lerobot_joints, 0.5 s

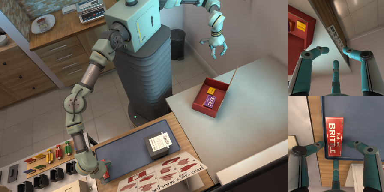R joints 15 77 -47 49 121 -68 -50, 262 -738 812, 0 0 -100, 86 52 0, 67, tips 0 -41 146, 36 21 146, -36 21 146. L joints 57 57 -67 122 97 -107 66, 444 276 956, 21 0 -98, -86 48 -18, 42, tips 0 29 146, 25 -15 147, -25 -15 147. Torso joints 460. Base. Camera 672 -642 1802, -44 37 -82, 79 59 -16
{"right_j1.pos": 15.1, "right_j2.pos": 77.2, "right_j3.pos": -47.0, "right_j4.pos": 49.0, "right_j5.pos": 120.5, "right_j6.pos": -68.3, "right_j7.pos": -49.9, "right_grip.pos": 47, "right_thumb_x.pos": 0.0, "right_thumb_y.pos": -41.4, "right_thumb_z.pos": 146.2, "right_index_x.pos": 35.5, "right_index_y.pos": 20.9, "right_index_z.pos": 146.2, "right_middle_x.pos": -35.7, "right_middle_y.pos": 20.5, "right_middle_z.pos": 146.4, "left_j1.pos": 57.4, "left_j2.pos": 57.0, "left_j3.pos": -67.3, "left_j4.pos": 122.5, "left_j5.pos": 96.5, "left_j6.pos": -107.4, "left_j7.pos": 66.3, "left_grip.pos": 29, "left_thumb_x.pos": 0.0, "left_thumb_y.pos": 28.6, "left_thumb_z.pos": 146.4, "left_index_x.pos": 24.9, "left_index_y.pos": -14.7, "left_index_z.pos": 146.5, "left_middle_x.pos": -25.0, "left_middle_y.pos": -14.5, "left_middle_z.pos": 146.9, "t1.pos": 460.0, "forward.pos": 0.0, "left.pos": 0.0, "turn_left.pos": 0.0}

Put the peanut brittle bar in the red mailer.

{"right_j1.pos": 12.7, "right_j2.pos": 79.0, "right_j3.pos": -48.2, "right_j4.pos": 56.2, "right_j5.pos": 118.8, "right_j6.pos": -64.2, "right_j7.pos": -45.3, "right_grip.pos": 47, "right_thumb_x.pos": 0.0, "right_thumb_y.pos": -41.8, "right_thumb_z.pos": 146.1, "right_index_x.pos": 35.6, "right_index_y.pos": 21.1, "right_index_z.pos": 146.1, "right_middle_x.pos": -35.6, "right_middle_y.pos": 21.2, "right_middle_z.pos": 146.2, "left_j1.pos": 57.4, "left_j2.pos": 57.0, "left_j3.pos": -67.4, "left_j4.pos": 122.5, "left_j5.pos": 96.5, "left_j6.pos": -107.5, "left_j7.pos": 66.3, "left_grip.pos": 29, "left_thumb_x.pos": 0.0, "left_thumb_y.pos": 28.8, "left_thumb_z.pos": 146.4, "left_index_x.pos": 24.8, "left_index_y.pos": -14.7, "left_index_z.pos": 146.6, "left_middle_x.pos": -25.0, "left_middle_y.pos": -13.8, "left_middle_z.pos": 146.1, "t1.pos": 460.0, "forward.pos": 0.0, "left.pos": 0.0, "turn_left.pos": 0.0}
